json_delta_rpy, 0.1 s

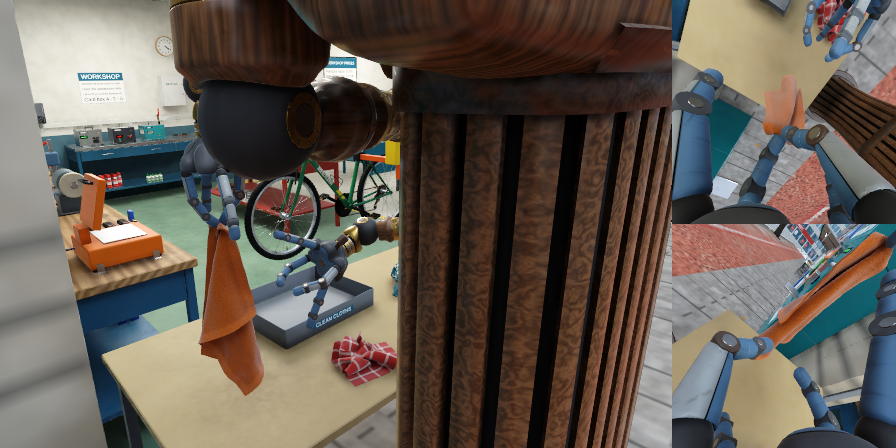R 544 -106 304, 1 96 -30, 100 -1 0, 50, tips 0 -35 179, 146 0 158, 0 35 179, -144 0 159. L 553 66 517, 0 -1 -100, -22 -97 1, 0, tips 0 8 178, 116 0 177, 1 -10 178, -116 0 177. Base. Camera -329 498 789, 72 -63 -29, -66 -75 -3

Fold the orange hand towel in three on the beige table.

{"right": {"position": {"x": 0.9, "y": 4.2, "z": -1.8}, "rotation": {"roll": 0.9, "pitch": 0.0, "yaw": 0.1}, "grip": 0.26}, "left": {"position": {"x": 0.0, "y": -0.5, "z": 0.6}, "rotation": {"roll": -0.1, "pitch": -0.1, "yaw": 3.4}}}
